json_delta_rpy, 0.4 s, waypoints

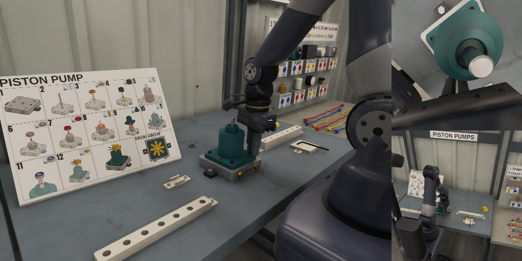R 362 -38 55, 0 0 -100, 96 -27 0, 8. Base. Camera -19 519 352, 70 -62 -34, -66 -75 1

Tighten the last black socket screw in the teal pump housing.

{"arm": {"position": {"x": -1.5, "y": 1.3, "z": 0.0}, "rotation": {"roll": 0.0, "pitch": 0.1, "yaw": -46.6}, "grip": 0.00}, "base": {"forward": 0.0, "left": 0.4, "turn_left": 0.0}}
